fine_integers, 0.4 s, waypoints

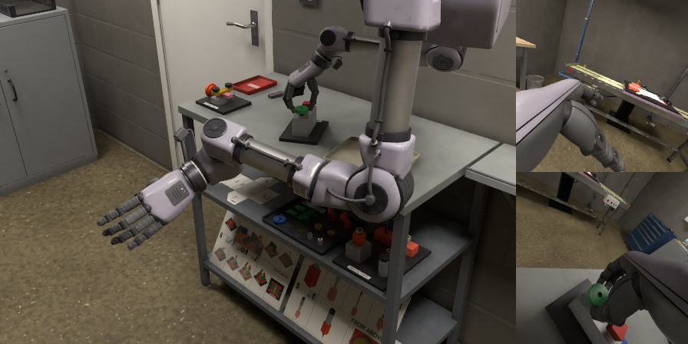R 453 -376 102, -2 0 -100, 86 52 -2, 35, tips 14 22 124, 23 72 125, 5 71 125, -11 40 65, -27 38 59. L 492 391 176, 82 27 -51, 24 -96 -12, 96, tips 15 12 123, 26 -105 124, 5 -106 125, -16 -106 122, -40 -102 103. Base. Camera -154 1020 734, 42 -76 -49, -89 -46 -4
45312,-37605,10155,-15361,-27197,147,3466,1431,2206,12408,2275,7219,12532,500,7124,12481,-1135,4045,6524,-2709,3776,5859,49169,39114,17613,-25438,-2194,-14079,9600,1501,1197,12309,2592,-10543,12444,500,-10619,12530,-1612,-10639,12166,-3973,-10204,10317,0,0,0

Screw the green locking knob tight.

45399,-37521,10224,-26282,-17127,131,1860,1725,4847,11636,2176,5632,12138,500,5766,12050,-1138,4047,6096,-2713,3776,5450,49182,39145,17633,-25421,-2191,-14079,9600,1500,1195,12310,2592,-10540,12445,500,-10616,12531,-1612,-10642,12165,-3972,-10202,10318,17,1,-2
